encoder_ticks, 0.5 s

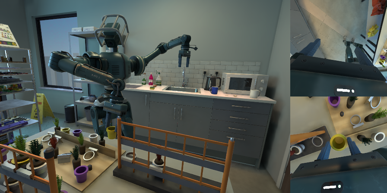R joints 96 51 -114 97 80 -79 125, 481 -323 183, 4 -23 -97, -97 -22 2, 53. L joints -21 125 33 89 123 -98 17, 419 405 485, 0 0 -100, 0 -100 0, 110. Torso joints 478. Base. Camera 1038 -670 482, -68 70 -22, 71 70 3
3138,2632,753,3151,2961,1155,3466,53,1814,3472,2423,3057,3444,937,2245,110,478,0,0,2048

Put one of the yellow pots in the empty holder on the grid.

3060,2420,773,2817,2996,1217,3274,48,1816,3473,2424,3055,3446,934,2245,110,476,0,0,2048
